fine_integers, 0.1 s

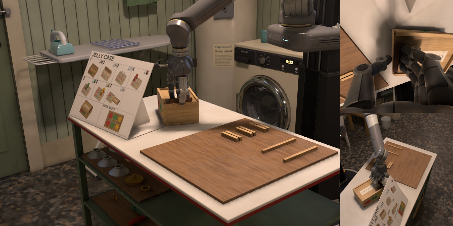R 615 89 117, -2 -12 -99, -13 -98 12, 22, tips 0 -24 175, 30 22 178, 0 21 178, -30 21 178. Base. Camera 1110 1615 610, -27 -91 -33, -95 29 -4
61539,8898,11667,30166,-2018,-232,2212,0,-2394,17543,3034,2163,17828,0,2148,17782,-3034,2147,17813,0,0,0

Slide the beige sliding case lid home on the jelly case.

61574,8931,11619,30163,-2021,-236,3125,0,-2869,17534,3034,2591,17822,0,2575,17778,-3034,2637,17810,15,0,-4
